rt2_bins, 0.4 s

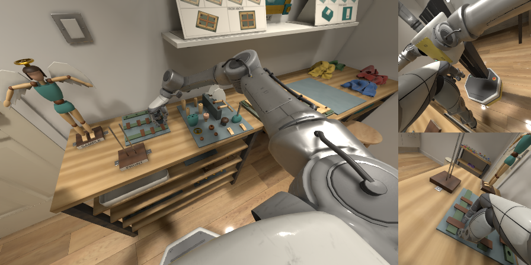R 685 -84 26, -14 1 -99, -1 100 1, 6, tips 16 34 134, 17 64 135, 6 47 77, -11 43 69. L 306 362 218, 0 0 -100, 71 71 0, 104, tips 9 10 133, 25 -112 135, 6 -113 135, -11 -113 131. Base. Head -26 46. Camera 127 -34 500, 62 -31 -72, -44 -90 0

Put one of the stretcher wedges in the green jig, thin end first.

0 127 128 143 128 128 128 255 128 129 128 128 126 127 128 128 125 128 129 124 128 128 128 128 128 128 0 128 128 128 128 128 128 128 128 128 128 128 128 128 128 128 128 128
